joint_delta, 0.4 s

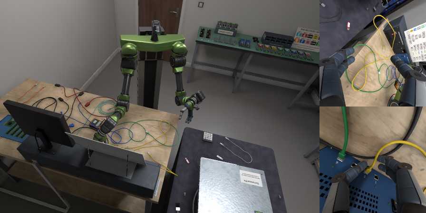R joints 19 41 79 -35 -82 -125, 708 -502 892, 22 -11 -97, -22 96 -16, 23, tips 0 -21 145, 12 17 147, -12 19 147. L joints 10 25 119 69 -80 123, 645 136 1054, 61 -47 -63, 11 -74 66, 84, tips 0 51 145, 12 -50 147, -12 -50 147. Torso joints 480. Base. Camera 1496 -328 2107, -68 21 -70, 21 97 8

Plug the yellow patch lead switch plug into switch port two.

R498484570502455470494t500503500i500496499m500498499 L500500501500500500501t500500500i500500500m500500500
